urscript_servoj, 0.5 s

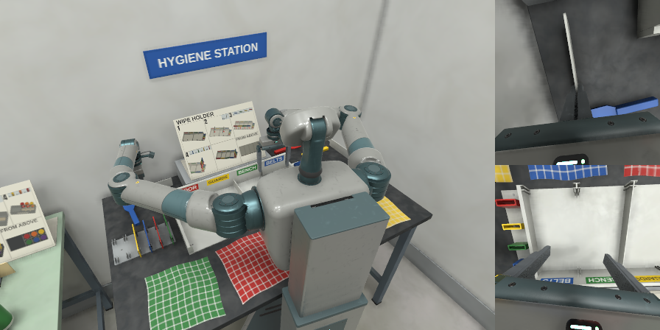R joints 91 26 -83 114 -86 96 -92, 518 -64 147, 0 0 -100, 0 100 0, 128. L joints 82 53 -85 57 -93 86 -77, 693 574 30, 0 0 -100, -99 -17 0, 3. Torso joints 667. Base. Camera -514 333 982, 78 -20 -60, -28 -96 -4
servoj([1.5936, 0.4542, -1.4516, 1.9853, -1.5020, 1.6812, -1.6056]) # right
rq_move(0) # right
servoj([1.4280, 0.9276, -1.4855, 0.9961, -1.6258, 1.4931, -1.3366]) # left
rq_move(249) # left
set_torso([0.667])
set_base([0.000, 0.000, 0.0000])

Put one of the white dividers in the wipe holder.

servoj([1.5417, 0.9682, -1.4658, 1.0892, -1.6226, 1.6256, -1.3022]) # left
rq_move(255) # left
set_base([0.000, 0.000, -0.0001])
